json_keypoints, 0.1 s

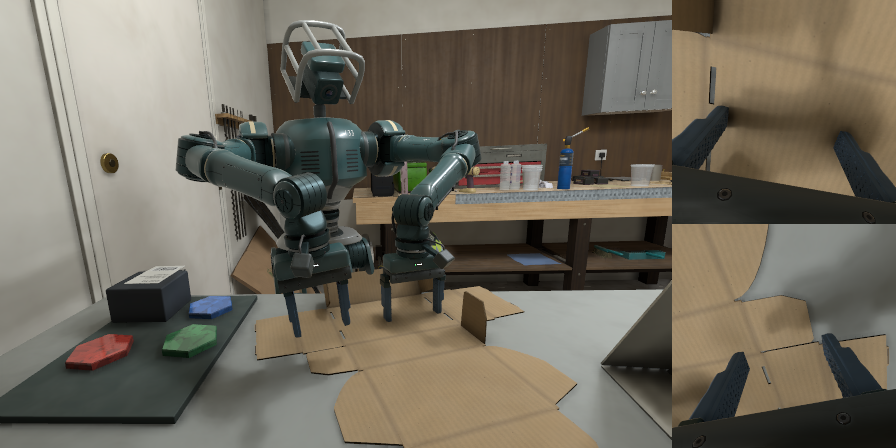R 589 -171 70, -1 11 -99, -10 -99 -10, 69. L 514 42 15, 0 0 -100, -8 -100 0, 100. Base. Camera 1067 -289 331, -93 29 -20, 31 95 -4
{"right": {"points": [590.2, -183.6, 189.1, 593.1, -126.7, 74.4, 584.1, -215.3, 65.2]}, "left": {"points": [513.1, 42.0, 134.8, 509.0, -17.9, 14.8, 518.1, 101.8, 14.8]}, "base": [0.0, 0.0, 0.000]}

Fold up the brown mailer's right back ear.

{"right": {"points": [592.0, -183.9, 143.5, 595.2, -127.1, 28.7, 587.5, -216.4, 19.6]}, "left": {"points": [513.0, 42.1, 119.9, 508.1, -17.9, 0.0, 517.1, 101.6, -0.3]}, "base": [-0.1, 0.0, 0.000]}
